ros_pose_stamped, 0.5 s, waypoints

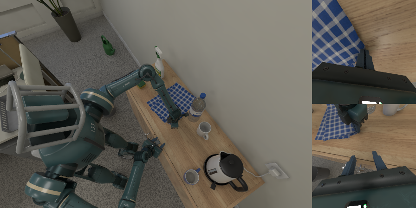R 419 153 894, 29 66 -70, 92 -40 0, 50. L 473 325 814, -1 8 -100, 31 -95 -8, 2. Camera 494 -89 1855, -16 46 -88, 96 27 -3
right_pose: {position: {x: 0.4192, y: 0.1528, z: 0.8945}, orientation: {x: -0.769, y: -0.506, z: -0.327, w: 0.212}}
right_gripper: {position: 0.0496}
left_pose: {position: {x: 0.4735, y: 0.3254, z: 0.8143}, orientation: {x: -0.986, y: -0.159, z: -0.002, w: 0.042}}
left_gripper: {position: 0.0025}

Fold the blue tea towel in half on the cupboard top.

right_pose: {position: {x: 0.4198, y: 0.1530, z: 0.8943}, orientation: {x: -0.770, y: -0.506, z: -0.327, w: 0.212}}
left_pose: {position: {x: 0.4719, y: 0.3286, z: 0.8174}, orientation: {x: -0.986, y: -0.159, z: -0.002, w: 0.042}}
left_gripper: {position: 0.0036}
